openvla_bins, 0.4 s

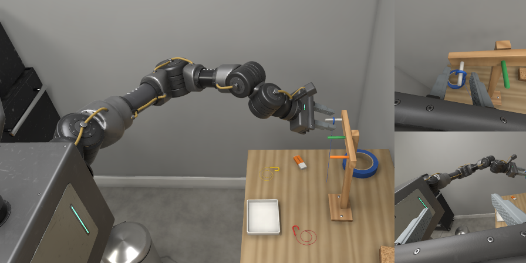R 21 221 529, -19 -56 81, 98 -12 14, 110. L 369 -33 1073, 91 22 35, -8 92 -38, 36. Camera 1082, -16 -72 -68

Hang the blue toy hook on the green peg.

128 128 128 128 128 128 255 132 129 130 128 128 128 83
